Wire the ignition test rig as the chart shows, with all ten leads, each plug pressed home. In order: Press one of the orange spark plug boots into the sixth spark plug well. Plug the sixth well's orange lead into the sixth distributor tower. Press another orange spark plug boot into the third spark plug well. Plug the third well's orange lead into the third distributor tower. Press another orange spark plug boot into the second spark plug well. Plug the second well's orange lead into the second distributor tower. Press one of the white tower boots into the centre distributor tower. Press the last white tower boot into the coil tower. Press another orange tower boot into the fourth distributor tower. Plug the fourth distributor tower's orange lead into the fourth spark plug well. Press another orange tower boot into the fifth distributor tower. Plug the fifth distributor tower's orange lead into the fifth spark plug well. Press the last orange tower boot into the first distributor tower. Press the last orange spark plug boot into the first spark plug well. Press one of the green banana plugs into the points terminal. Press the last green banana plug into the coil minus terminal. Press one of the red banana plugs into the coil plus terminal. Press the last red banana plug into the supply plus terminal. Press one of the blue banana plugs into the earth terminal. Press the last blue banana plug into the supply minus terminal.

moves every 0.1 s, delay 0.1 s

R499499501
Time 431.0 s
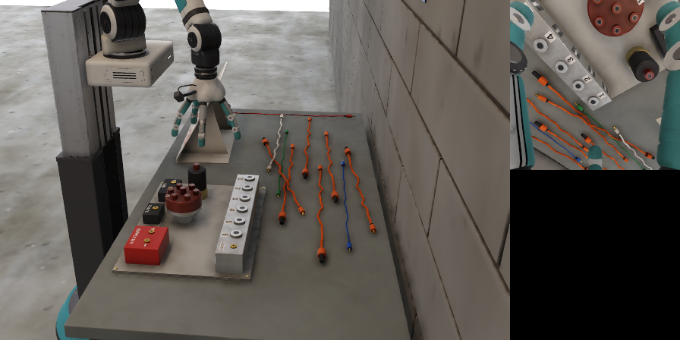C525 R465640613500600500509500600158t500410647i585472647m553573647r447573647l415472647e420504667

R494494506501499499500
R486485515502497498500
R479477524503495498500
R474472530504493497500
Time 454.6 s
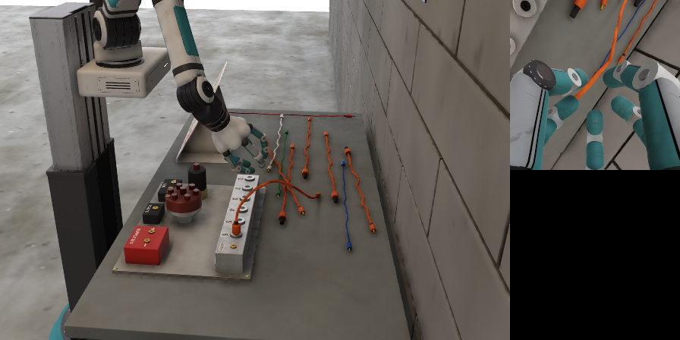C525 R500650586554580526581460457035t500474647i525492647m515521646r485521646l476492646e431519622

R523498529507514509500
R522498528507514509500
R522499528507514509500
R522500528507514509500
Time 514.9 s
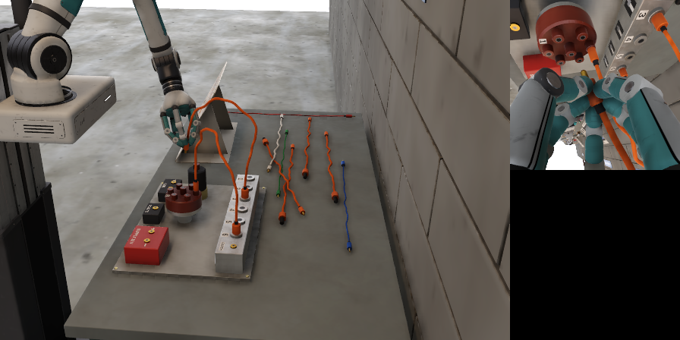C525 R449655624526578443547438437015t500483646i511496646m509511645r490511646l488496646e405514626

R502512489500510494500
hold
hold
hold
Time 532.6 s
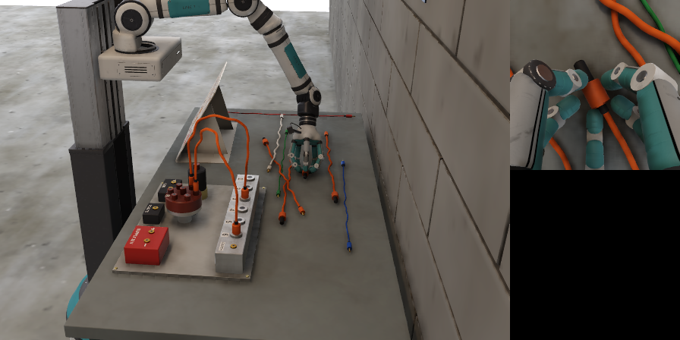C525 R541705690495583445508556583030t500476646i521493647m514519646r486518646l478493647e486569721

R499501502t500505500i495502500m497498501r503497500l505502500
Rt500506500i495502500m497497501l505502500
R499501501t500501499i494502499m497497500r500501499l505502499
Ri494502500m500501500r500501500l506501500
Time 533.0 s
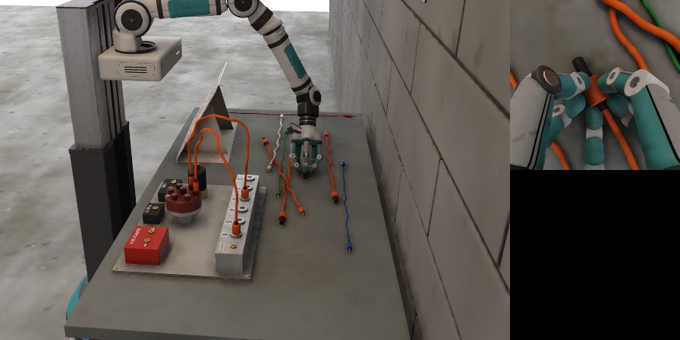C525 R541705690495583445508556583024t500479648i517494647m512515647r488515647l483495647e486569721

Rt500503498i499501499m498500499r501500499l501500499
Rt500509497i494502496m495496497r504495498l506502497
Rt500509497i492503495m494493496r505494497l508503495
Ri492503495r505494497
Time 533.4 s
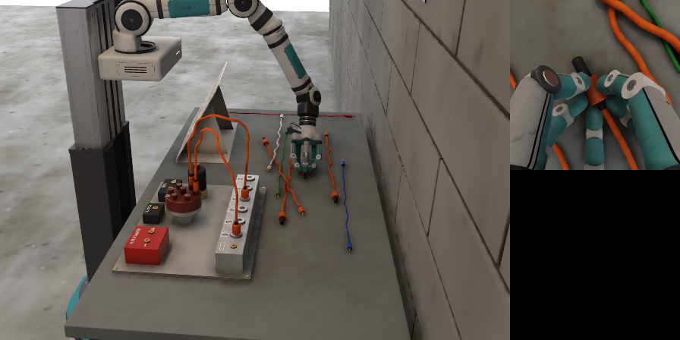C525 R541705691495583444507556583022t500480647i515495647m511514646r488515646l485495647e486569721

hold
R499499500t500507497
R499496500
R500492500
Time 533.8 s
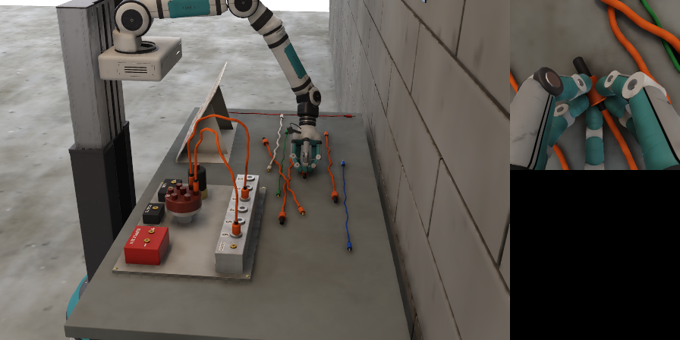C525 R541705691495583444507556583020t500481647i514495646m511514646r489514646l487496646e486569721

R500486499
R499480499t500507497i491503496m494493496r506493496l508502496
R499475499t500508496i490503495m493492495r506492495l509503495
R499474499t500509496i489503494m492491494r507491494l510503494
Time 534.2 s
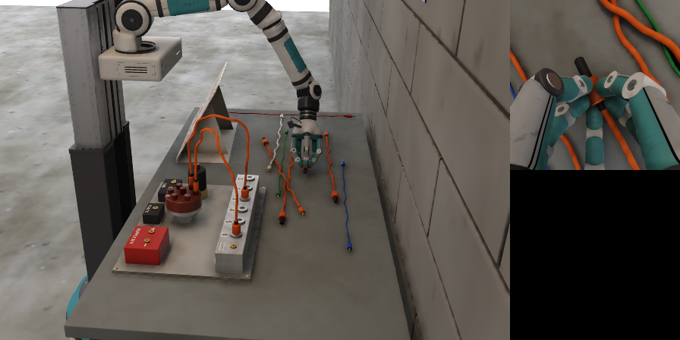C525 R541697691495583445507556583019t500483647i514496646m510513646r489514646l487496646e484562721

R499482499t500510495i488504493m492490493r508490493l511503493
Ri487504492m491489492r509489492l512504492
Rt500511494i486504491m491488492r509488492l513504492
hold
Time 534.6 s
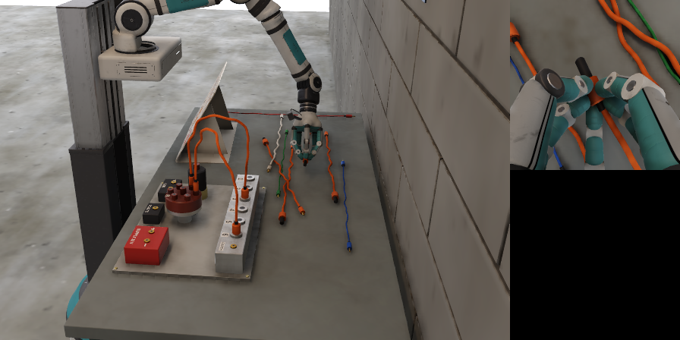C525 R541693691495583445508556583018t500483647i513496646m510513646r489513646l488496645e483559721

R499496500
R499483505500502498500
R500468511501503496500t500510495i489504494m492491494r508491494l511503494
R501458520501505494500t500508496i491503495m494493495r507492495l508502495
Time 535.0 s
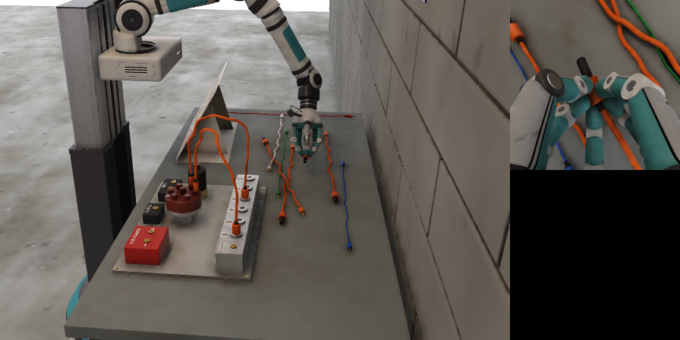C525 R541686693496583445511555583017t500483647i513496646m510512646r489513646l488496645e481553722

R502455528502508492500
R503455532502509491500i490503494m493492495l509503495
R502456533503509490500t500510495i488503493m492491494r508490494l511503494
R502456533504509490500i487504493m491489493r509489493l512504493
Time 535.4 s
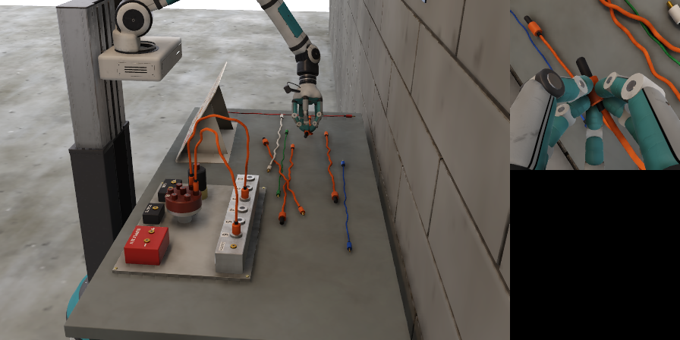C525 R543667707501585448528550582018t500483647i513496646m510512646r489514646l488496645e474538728

R502456533504509490500t500511494i486504492m491489492r509488492l513504492
R503456533504509490500
R503457534505508490500t500510495i488504493m492491494r508490494l511503494
R502457534506508490500t500511494i487504492m491490492r509489492l512504492
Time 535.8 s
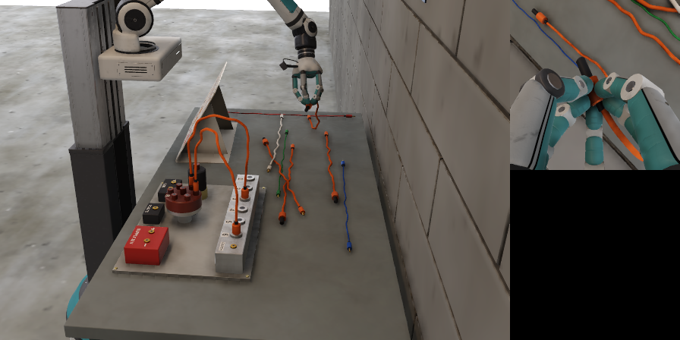C525 R544649722509588453545539580017t500483647i512496646m510512646r489513646l488496645e465526732

R502456533507509490500t500508496i491503495m493493495r507492495l508502495
R503456533507509490500
R503457534507509490500
R503457534508509490500
